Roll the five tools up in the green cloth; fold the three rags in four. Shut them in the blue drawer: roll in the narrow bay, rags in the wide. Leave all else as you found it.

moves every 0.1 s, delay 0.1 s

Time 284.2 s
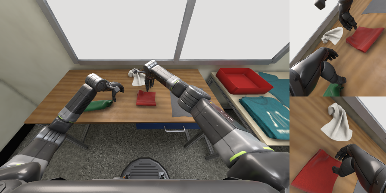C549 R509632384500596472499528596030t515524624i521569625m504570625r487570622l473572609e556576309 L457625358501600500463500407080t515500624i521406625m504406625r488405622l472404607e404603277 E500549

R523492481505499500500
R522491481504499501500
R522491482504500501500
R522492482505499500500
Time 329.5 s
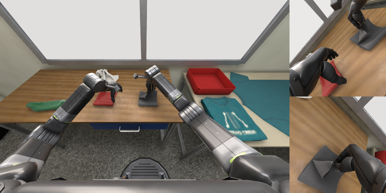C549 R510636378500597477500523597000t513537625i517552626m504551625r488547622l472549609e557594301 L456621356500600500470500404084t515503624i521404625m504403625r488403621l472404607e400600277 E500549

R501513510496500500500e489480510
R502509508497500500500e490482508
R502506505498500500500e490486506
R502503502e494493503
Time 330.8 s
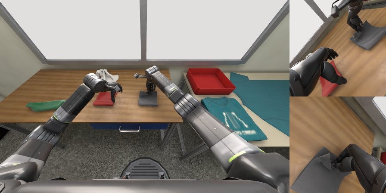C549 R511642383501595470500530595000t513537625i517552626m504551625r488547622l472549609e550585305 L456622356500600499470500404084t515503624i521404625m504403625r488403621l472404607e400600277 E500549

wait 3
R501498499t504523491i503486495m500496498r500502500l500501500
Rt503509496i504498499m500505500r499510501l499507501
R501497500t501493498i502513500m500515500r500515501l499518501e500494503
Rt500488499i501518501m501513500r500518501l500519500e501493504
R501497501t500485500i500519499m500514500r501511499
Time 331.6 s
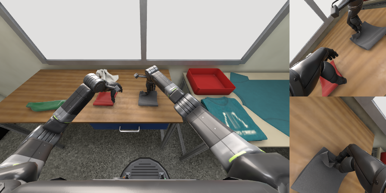C549 R510642383501595469500531595003t515537624i521553626m504557625r487556622l471557610e550584306 L456622356500600499470500404084t515503624i521404625m504403625r488403621l472404607e400600277 E500549

Rt500491501i501510499m500507500r500508499l501507499
R501497500t500497500i500503499e500494503
Ri500499500e501494504
R502497500t500501500i500499500r500501500
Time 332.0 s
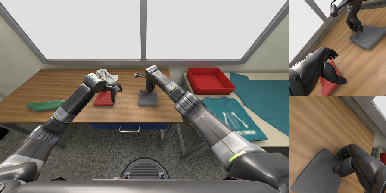C549 R511641383501595470500530595031t515524624i521570625m504570625r488569622l472572609e551581307 L456622356500600499470500404084t515503624i521404625m504403625r488403621l472404607e400600277 E500549

R501498500
hold
hold
hold
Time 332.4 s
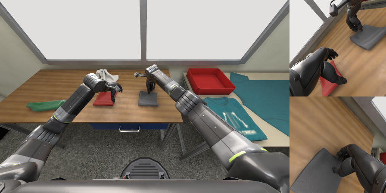C549 R511641384501595470500530595030t515524624i521569625m504570625r488570622l472572609e551581307 L456622355500600499470500404084t515503624i521404625m504403625r488403621l472404607e400600277 E500549

R501495500e499494504
R501491502e499490504
R502486504e499487505
R502484503e502487505
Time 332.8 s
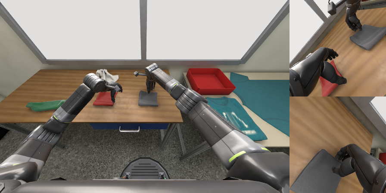C549 R511638385501595470500530595030t515524624i521569625m504570625r488570622l472572609e551579308 L456622355500600499470500404084t515503624i521404625m504403625r488403621l472404607e400600277 E500549

R508482498502500501500e519495504
R513481492504500501500e533505500
R518484486505500500500
R518487482505499500500
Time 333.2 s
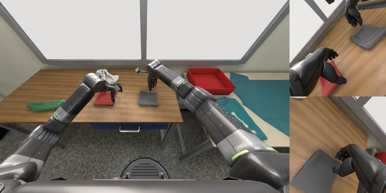C549 R514631384500596474500526596030t515524624i521569625m504570625r488570622l472572609e559577309 L456622355500600500470500404084t515503624i521404625m504403625r488403621l472404607e400600277 E500549

R518489481506499501500
R518489481506499501500
R518490481505499500500
R518489482505499500500
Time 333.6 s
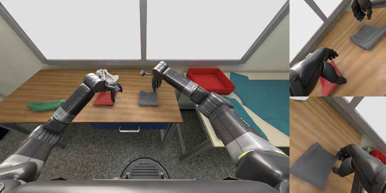C549 R521627376500598483499517598030t515524624i521569625m504570625r488570622l472572609e576582305 L456622356500600499470500404084t515503624i521404625m504403625r488403621l472404607e400600277 E500549

R518490481505499501500
R518489481506500501500
R518490481506500500500
R517489482505499500500
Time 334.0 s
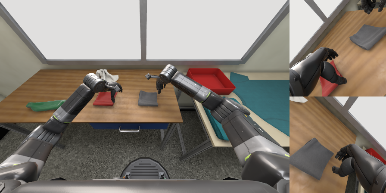C549 R530622368500600493498507600030t515524624i521569625m504570625r488570622l472572609e592585298 L456622356500600499470500404084t515503624i521404625m504403625r488403621l472404607e400600277 E500549

R515491485504499500500
R513492487504499500500
R510494490503500500500
R507496493502500500500
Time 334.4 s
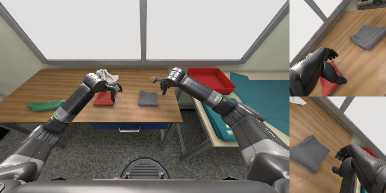C549 R535619363500600499497501600030t515524624i521569625m504570625r488570622l472572609e600585293 L456622356500600499470500404084t515503624i521404625m504403625r488403621l472404607e400600277 E500549

R503498496
hold
hold
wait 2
R500498499
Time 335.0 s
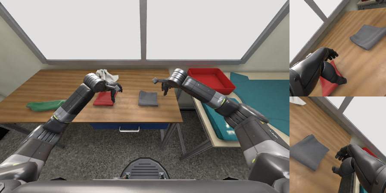C549 R536619362500600500497500600030t515524624i521569625m504570625r488570622l472572609e601585292 L456622356500600499470500404084t515503624i521404625m504403625r488403621l472404607e400600277 E500549

hold
hold
hold
L496500501500499500500t500495500i500505500m500506500r500506500l500505502
L492502504500497500500t500489500i500511500m500512500r500512500l500511503
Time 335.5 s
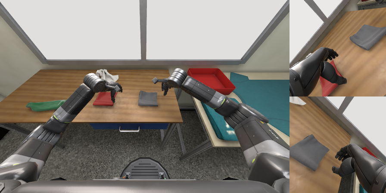C549 R536619362500600500497500600030t515524624i521569625m504570625r488570622l472572609e601585293 L455622356500600499471500404082t515501624i521405625m504404625r488404621l472405607e400600277 E500549

L487504508501496500500t500488500i500512500m500512500r500513500l500512502
L483504511501495500500t500489500i500511500m500512500r500512500l500510500
L477506514500494500500t500499500i501500500m500501500r500505500l500502499
L474507516500492500500t500494500i500503500m500502500r500504500l500501499
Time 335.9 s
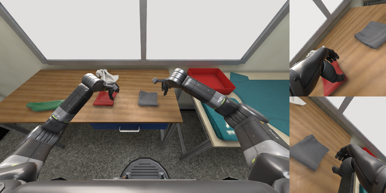C549 R536619362500600500497500600030t515524624i521569625m504570625r488570622l472572609e601585293 L448624361500600500478500402056t515489625i521418626m504418625r488419621l473419609e399600276 E500549

L473508517501492500500t500499500m500502500l500501500
R500499499 L473508517501492501500t500496500i500505500m500505500r500503500
L473509517501492501500t500499500i500501500m500501500
L474511517501492500500t500490499i500505500m500502500r500501500
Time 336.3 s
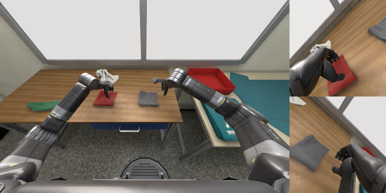C549 R536619362500600500497500600030t515524624i521569625m504570625r488570622l472572609e601585293 L438628368500600500488500401051t515487625i521420626m504420625r488422621l473420609e398599276 E500549

L477517515501493500500t500499500i500502500m500502500
L482522512501495500500t500495500i500503500
L487523507500497500500t500502500i500500499
L491521505500498501500i500500499
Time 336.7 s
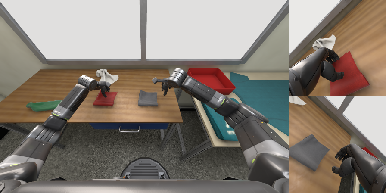C549 R536619362500600499497500600030t515524624i521569625m504570625r488570622l472572609e601585292 L428637374501600500498500400044t515481624i521423625m504422625r488422621l473420609e400600276 E500549

L495516503501498501500i500499500
L497511501
L499505500
hold
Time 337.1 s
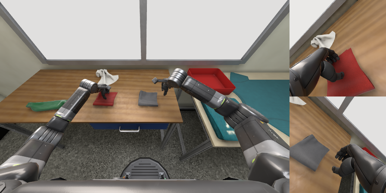C549 R536619362500600500497500600030t515524624i521569625m504570625r488570622l472572609e601585292 L426643375500600501500501400046t515483624i521422625m504422625r488422621l473420609e401601276 E500549

hold
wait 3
L500498498
hold
hold
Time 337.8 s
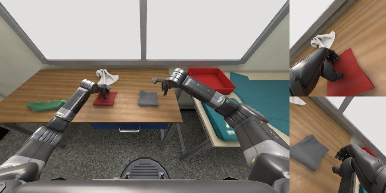C549 R536619362500600499497500600030t515524624i521569625m504570625r488570622l472572609e601585293 L426643375500600501499501400046t515483624i521422625m504422625r488422621l473420609e401602276 E500549

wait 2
L500500500
hold
L501500499
L501501499
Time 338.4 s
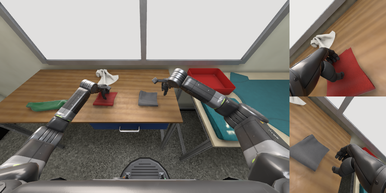C549 R536619362500600499497501600030t515524624i521569625m504570625r488570622l472572609e601585292 L426643375500600501499501400046t515483624i521422625m504422625r488422621l473420609e401602276 E500549

hold
L500501499
hold
L500500499
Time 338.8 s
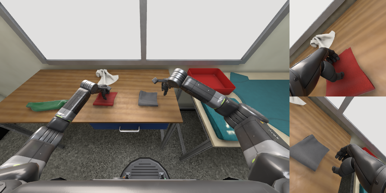C549 R536619362500600499497500600030t515524624i521569625m504570625r488570622l472572609e601585293 L426644375500600501499501400046t515483624i521422625m504422625r488422621l473420609e401602276 E500549

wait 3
L501499499
L501500499
L500501499
hold
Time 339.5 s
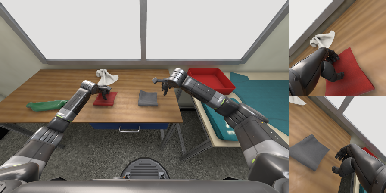C549 R536619362500600499497500600030t515524624i521569625m504570625r488570622l472572609e601585293 L426645375500600501499501400046t515483624i521422625m504422625r488422621l473420609e401602276 E500549

L500500499
L500500499
L500501499
Li500501500
hold
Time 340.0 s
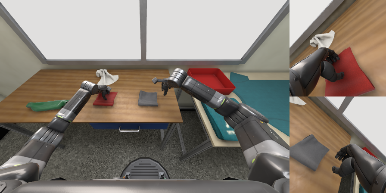C549 R536619362500600500497500600030t515524624i521569625m504570625r488570622l472572609e601585293 L426645376500600501499501400046t515483624i521423625m504423625r488422621l473420609e401602276 E500549

hold
L502500499
L504500499
L507500498t500501500
L511500498
L514500499
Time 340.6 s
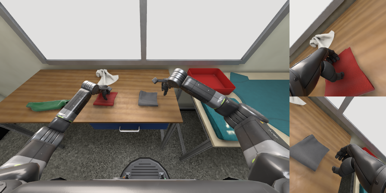C549 R536619362500600499497500600030t515524624i521569625m504570625r488570622l472572609e601585293 L427645376500600501500501400046t515483624i521423625m504423625r488422621l473420609e402603276 E500549

L517500499
L519500498
L519500498t501500501m501500501
L518500499
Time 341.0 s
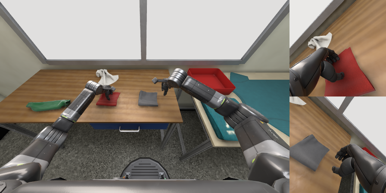C549 R536619362500600500497500600030t515524624i521569625m504570625r488570622l472572609e601585293 L433645375500600501500501400046t515484624i521423625m504423625r488422621l473420609e405604277 E500549

L519500499
L519501498
L520500498i500499501m500499500
L519500498
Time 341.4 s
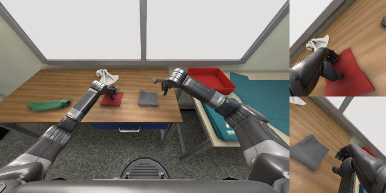C549 R536619362500600500497500600030t515524624i521569625m504570625r488570622l472572609e601585293 L440645375499600501500501400046t515484625i521423625m504423626r488422621l473420609e408605279 E500549

L519501499
L519500499t500500499
L519500498
L519501498i501500499
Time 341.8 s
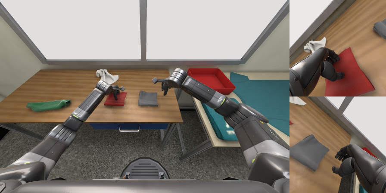C549 R536619362500600500497500600030t515524624i521569625m504570625r488570622l472572609e601585293 L449645375500600501500501400046t515483625i521423626m504423626r488422621l473420609e413607281 E500549

L518500498m499500500
L518500498
L518500499
L518500499
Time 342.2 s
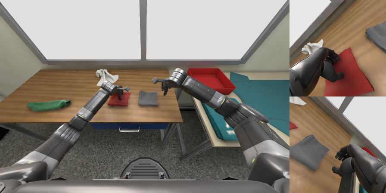C549 R536619362500600500497500600030t515524624i521569625m504570625r488570622l472572609e601585293 L455645375499600501500501400046t515484624i521423625m504423625r488422621l473420609e416608282 E500549

L518500498i500499500
L518500498
L518500499
L517500499
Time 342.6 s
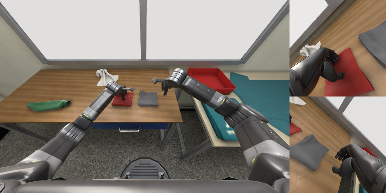C549 R536619362500600500497500600030t515524624i521569625m504570625r488570622l472572609e601585293 L463645375499600501500501400046t515484624i521423625m503423625r488422621l473420609e421608283 E500549

L515500499t500500501m501499500
L511500499
L508501498
L505501498i500500501
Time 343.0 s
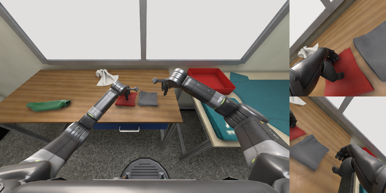C549 R536619362500600499497500600030t515524624i521569625m504570625r488570622l472572609e600585293 L469645375500600501499501400046t515484625i521422625m504422625r488422621l473420609e425609285 E500549

hold
Lt501501500
Lt501501499
Lt502501499i499500500
R501499499500499500500t500495500i500505500m500505500r500505500l501505500 L500498499t501499500i500502500r500504500l500504500
R504498497500497500500 L500494499t501491499i500506499m500502500r500506500l500506500
